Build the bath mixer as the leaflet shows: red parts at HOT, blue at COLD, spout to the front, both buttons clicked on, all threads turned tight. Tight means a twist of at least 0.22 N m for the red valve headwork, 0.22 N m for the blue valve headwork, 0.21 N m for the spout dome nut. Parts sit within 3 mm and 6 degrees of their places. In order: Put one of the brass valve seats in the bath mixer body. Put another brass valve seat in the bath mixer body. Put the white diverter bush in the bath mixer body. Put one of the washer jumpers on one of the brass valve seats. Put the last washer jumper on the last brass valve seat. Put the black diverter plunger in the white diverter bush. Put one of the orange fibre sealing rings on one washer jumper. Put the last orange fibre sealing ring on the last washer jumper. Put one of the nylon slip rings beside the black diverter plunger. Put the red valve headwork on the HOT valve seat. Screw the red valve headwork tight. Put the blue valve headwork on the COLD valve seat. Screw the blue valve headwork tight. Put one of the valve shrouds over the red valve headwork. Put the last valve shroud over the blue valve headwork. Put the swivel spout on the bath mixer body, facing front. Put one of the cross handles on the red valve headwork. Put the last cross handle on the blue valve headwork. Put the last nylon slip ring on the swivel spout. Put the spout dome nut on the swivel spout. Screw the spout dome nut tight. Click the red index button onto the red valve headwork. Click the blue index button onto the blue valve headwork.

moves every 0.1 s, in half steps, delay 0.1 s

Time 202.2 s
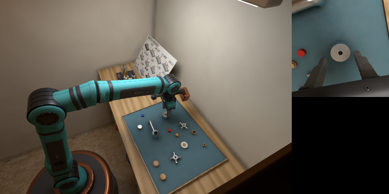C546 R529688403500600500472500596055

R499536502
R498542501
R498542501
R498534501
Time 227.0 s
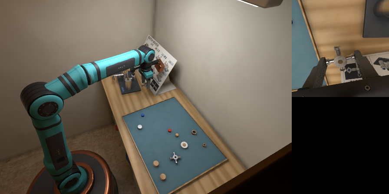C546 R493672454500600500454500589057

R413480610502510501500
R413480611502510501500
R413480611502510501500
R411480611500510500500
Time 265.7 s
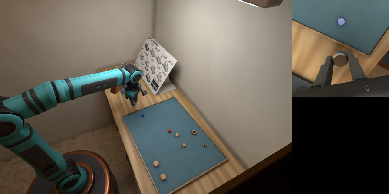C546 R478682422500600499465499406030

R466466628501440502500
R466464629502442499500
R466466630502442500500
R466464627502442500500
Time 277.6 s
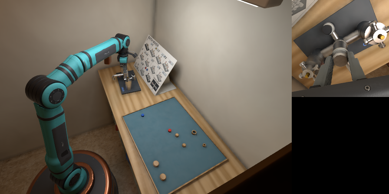C546 R459674491500600500478500403031

R498502501500638500500
R499502498500638500500
R499502499500638500500
R498500499498638499500
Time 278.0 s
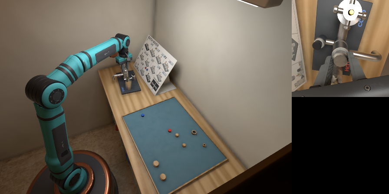C546 R459674491500600500413500451030

R498500499498638499500
R498502500500638500500
R498502500500638500500
R498502498500638500500
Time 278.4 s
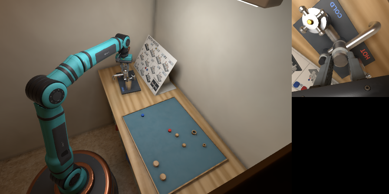C546 R459674491500600500405500531031

R497502499500638500500
R497502500500638500500
R499502499500638500500
R498502499500638500500
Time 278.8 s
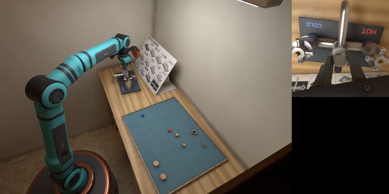C546 R459674491500600500459500591030

R498502499498638499500
R498502500498638500500
R498500500498638500500
R498500501500638500500
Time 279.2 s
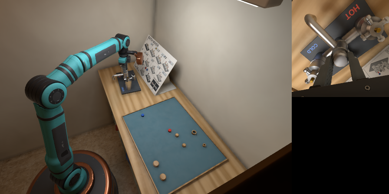C546 R459674491500600500540500592030

R497500499500638500500
R497500500498638501500
R497500500499638502500
R498500499499634502500
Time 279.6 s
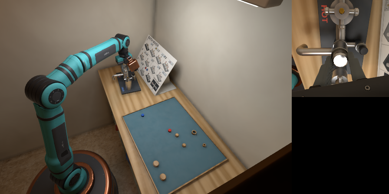C546 R459674491500600500595500533030

R498500500500600500500
R498500500500556500500
hold
hold
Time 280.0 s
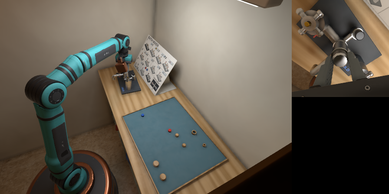C546 R459675491500600500598500479030

hold
R498500500500500500512
hold
hold
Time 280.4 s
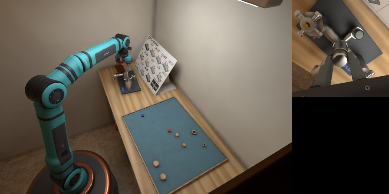C546 R459674491500600500598500478043

hold
R498502500500496500500
R498502500500462500500
R498502500500418500500
R498500500500382500500
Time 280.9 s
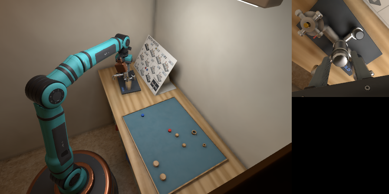C546 R459675491500600500599500489042

R498500500500366500500
R498500500500362500500
R498500499500362500500
R498500499500362500500
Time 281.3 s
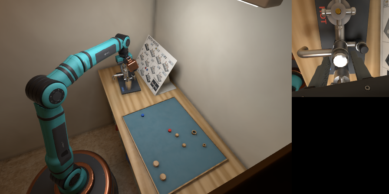C546 R459675491500600500578500563042

R497500500500362500500
R497500499502362499500
R498500501502362499500
R498500500502362500500
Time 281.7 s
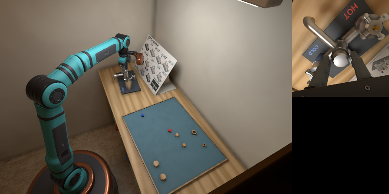C546 R459675491500600500506500600042

R498502500500362500500
R498502499500362500500
R498500499500362500500
R498500499502362501500
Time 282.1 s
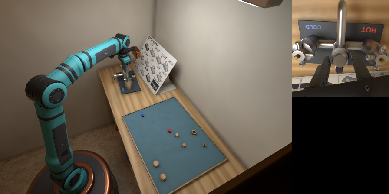C546 R459675491500600499430500571042

R499500498501362502500
R500500500501362502500
R498500501500362500500
R498502500500364500500
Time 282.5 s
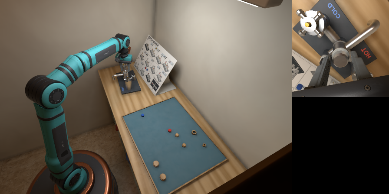C546 R459674491500600500400500496042

R498502500500364500500
R498500499500362500500
R499500502500362500500
R499500501500362500500
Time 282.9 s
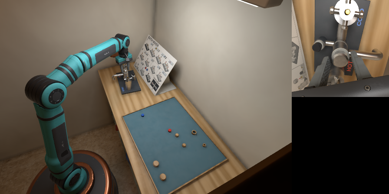C546 R459675491500600500435500424042

R498502501498362501500
R497502499498362501500
R498500500498390500500
R498500500500436500500
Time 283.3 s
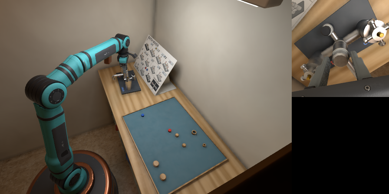C546 R459675491500600500512500401042

hold
hold
hold
R498500499500500500476
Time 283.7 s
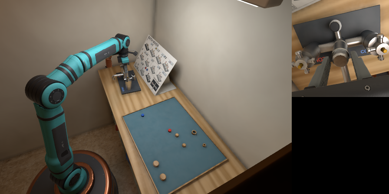C546 R459675491500600500530500405042

hold
hold
hold
hold
R498500499500530500500
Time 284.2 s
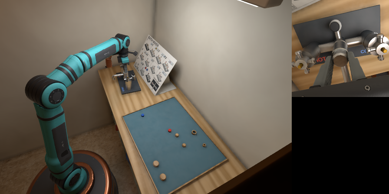C546 R459675491500600500530500405030

R498500499500574500500
R498500499500614500500
R498500500500632500500
R498500500500636500500
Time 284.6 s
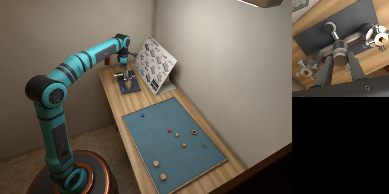C546 R459675491500600500485500401030

R498500500500638500500
R498500501500638500500
R499500498500638500500
R498500499500638500500
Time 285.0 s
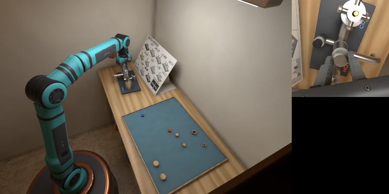C546 R459675491500600500417500444030

R498500499500638500500
R498500499500638500500
R498500500500638500500
R498500500500638500500
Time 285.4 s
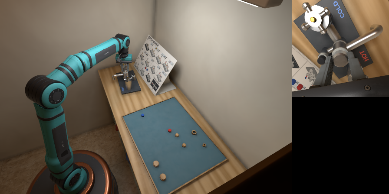C546 R459675491500600500403500523031

R497500499500638500500
R497500499500638500500
R499500499500638500500
R498500499500638500500
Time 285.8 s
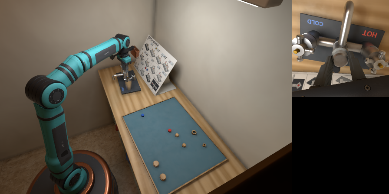C546 R459675491500600500452500588030

R498500499500638500500
R498500500500638500500
R498500500500638500500
R498500500500638500500
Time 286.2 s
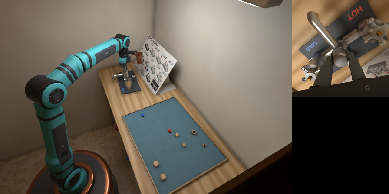C546 R459675491500600500532500595030

R498500501500638500500
R497500500500638500500
R497500500500638500500
R498500499500638500500
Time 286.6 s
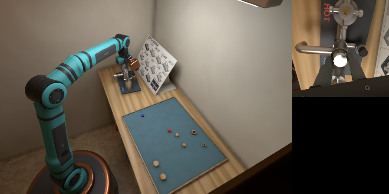C546 R459675491500600500592500540030

R498500499500616500500
R498500500500574500500
hold
hold
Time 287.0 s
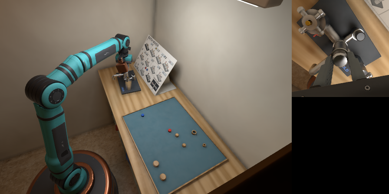C546 R459675491500600500598500480030

hold
hold
R498500500500500500512
hold
hold
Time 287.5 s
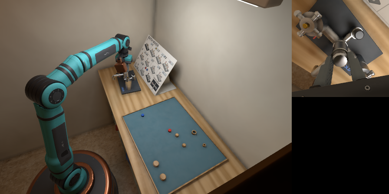C546 R459675491500600500598500478043

hold
R498502500500480500500
R498502500500436500500
R498502500500396500500
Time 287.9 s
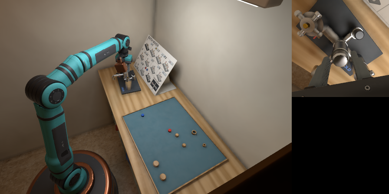C546 R459675491500600500599500484042

R498500500500372500500
R498500500500366500500
R498500499500364500500
R498500499500364500500
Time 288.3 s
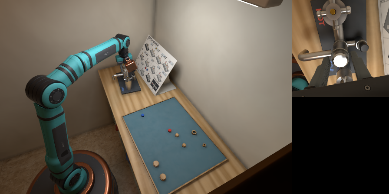C546 R459675491500600500584500555042

R498500499500364500500
R499500498502366499500
R498500501502366499500
R498500501502366499500
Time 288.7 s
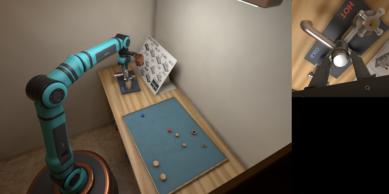C546 R459675491500600500517500598042

R498502500500364500500
R498502500500364500500
R498500499500364500500
R498500499502364501500
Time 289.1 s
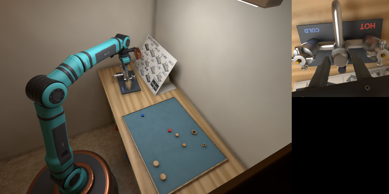C546 R459675491500600499440500580042

R499500499501364501500
R497500500501364502500
R498500501500366500500
R498500500500366500500
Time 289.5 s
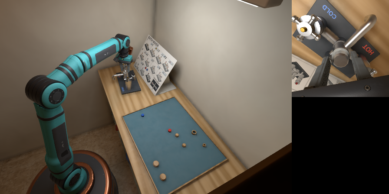C546 R459675491500600500401500511042

R498502500500366500500
R498502500500364500500
R498500499500364500500
R500500500500364500500
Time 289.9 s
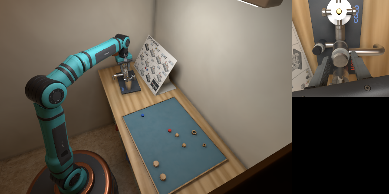C546 R459675491500600500424500435042

R499500501499382501500
R498502501498424501500
hold
R498500501500490500500
